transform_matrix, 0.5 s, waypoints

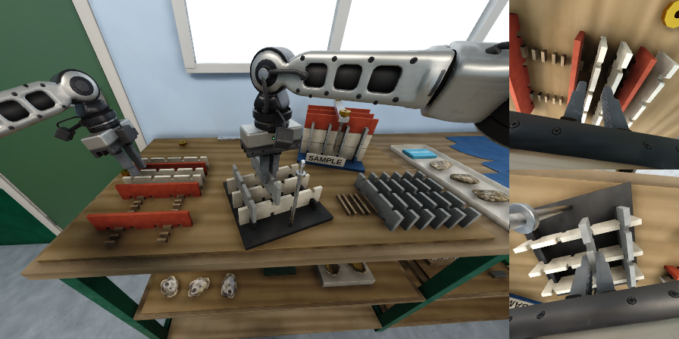R 432 34 976, 0 0 -100, -49 87 0, 7. L 452 399 943, 5 -21 -98, 98 22 0, 24. Base. Head 10 36. Camera 127 15 1213, 80 14 -58, 17 -99 0
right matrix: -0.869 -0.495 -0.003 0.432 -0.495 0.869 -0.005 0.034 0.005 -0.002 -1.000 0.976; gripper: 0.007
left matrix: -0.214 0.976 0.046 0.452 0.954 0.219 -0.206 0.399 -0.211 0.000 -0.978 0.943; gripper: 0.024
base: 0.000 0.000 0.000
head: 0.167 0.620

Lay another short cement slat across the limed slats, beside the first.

right matrix: -0.872 -0.489 -0.004 0.433 -0.489 0.872 0.001 0.032 0.003 0.002 -1.000 0.954; gripper: 0.000
left matrix: -0.214 0.976 0.047 0.452 0.954 0.219 -0.206 0.399 -0.211 0.000 -0.977 0.943
head: 0.166 0.620
